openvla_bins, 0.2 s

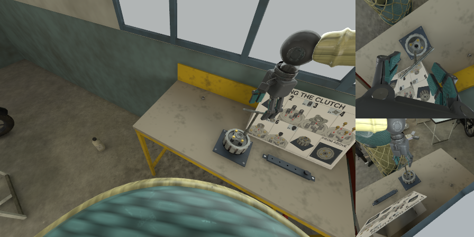R 325 -42 585, 0 63 78, -21 -76 61, 77. Base. Camera 728, 0 -63 -77

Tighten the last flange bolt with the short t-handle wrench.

129 128 128 128 77 66 174 128 128 128
